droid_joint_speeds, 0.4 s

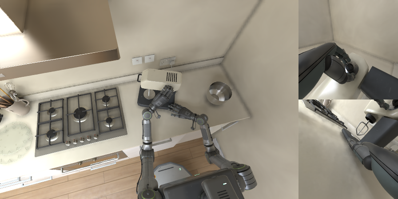R joints 15 9 113 39 -76 -26, 621 -155 -19, 26 23 -94, 71 62 35, 34, tips 66 123 89, 32 167 120, 5 183 121, -21 173 116, -47 145 104. L joints 37 -5 94 84 -42 -94, 743 -62 287, 76 -63 -12, 26 47 -85, 45, tips 18 -23 148, 25 -86 149, 5 -85 149, -15 -87 145, -33 -88 130. Torso joints 769. Camera 219 249 1303, 43 -13 -89, -25 -97 2

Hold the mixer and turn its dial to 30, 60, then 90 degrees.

[-0.01, 0.00, -0.01, 0.00, 0.01, -0.01, 0.70, 0.000, 0.000, 0.000, 0.000, 0.000, 0.000, 0.000, 0.000, 0.000, 0.000, 0.000, 0.000, 0.000, 0.000, 0.000, 0.00, 0.00, -0.01, 0.01, 0.00, -0.02, 0.74, -0.001, -0.015, 0.000, 0.000, 0.016, 0.000, 0.000, 0.016, 0.000, 0.000, 0.016, 0.000, 0.000, 0.016, 0.000, 0.000]
